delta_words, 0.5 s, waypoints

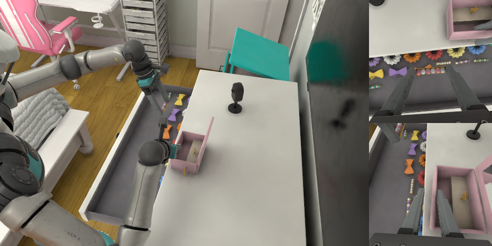R -42 748 615, 21 69 69, 96 -1 -29, 24. L -82 698 760, 35 93 -10, -26 0 -97, 63. Camera 891, -1 72 69, 100 1 0

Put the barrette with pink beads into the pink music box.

R left 4 up 26 near 77 tipaway 14 ccw 8 tipright 3 close 6 L right 27 near 80 tipnear 1 cw 1 tipright 3 close 10
